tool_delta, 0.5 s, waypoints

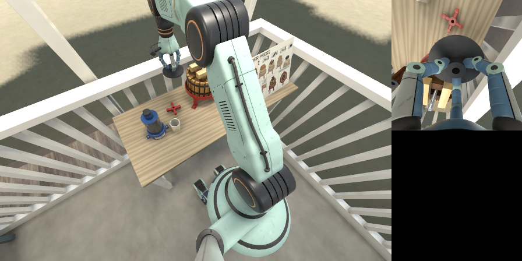R -119 441 596, 1 100 -3, -33 3 94, 27, tips 0 -22 145, 18 11 145, -18 11 145. Base. Camera 714, 0 89 46, 100 0 0

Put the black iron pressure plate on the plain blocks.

R349505456499499456485t500525487i475482482m526481482 B500500500
